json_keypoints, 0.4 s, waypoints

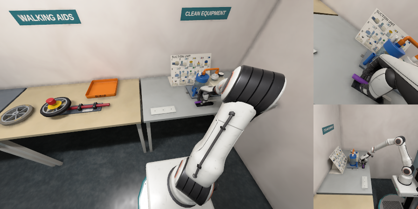R 591 -321 45, 0 0 -100, 100 0 0, 12, tips 21 49 176, 34 82 178, 9 83 178, -14 57 87, -30 57 78. Base. Camera 20 144 691, 67 -9 -74, -14 -99 0
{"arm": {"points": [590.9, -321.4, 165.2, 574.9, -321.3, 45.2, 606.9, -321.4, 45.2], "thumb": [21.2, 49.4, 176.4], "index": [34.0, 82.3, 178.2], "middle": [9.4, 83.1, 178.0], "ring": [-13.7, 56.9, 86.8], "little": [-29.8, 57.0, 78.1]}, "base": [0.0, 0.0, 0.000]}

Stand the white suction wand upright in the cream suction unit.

{"arm": {"points": [577.7, -342.1, 211.7, 585.7, -319.1, 93.8, 605.9, -322.2, 96.4], "thumb": [23.4, 71.7, 169.0], "index": [31.8, 71.4, 174.5], "middle": [8.5, 72.1, 173.1], "ring": [-13.7, 58.1, 81.6], "little": [-30.2, 58.5, 74.0]}}
